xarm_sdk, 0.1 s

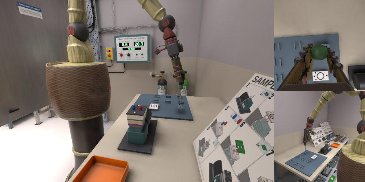R 629 -190 196, 27 -7 -96, -23 -97 1, 30. Camera 426 -908 336, -4 96 -28, 100 3 -3
arm.set_servo_cartesian([629.0, -190.4, 195.9, 179.5, -16.0, -13.4])
arm.set_gripper_position(195)

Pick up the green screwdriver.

arm.set_servo_cartesian([629.4, -190.7, 191.1, 179.4, -16.1, -13.4])
arm.set_gripper_position(5)
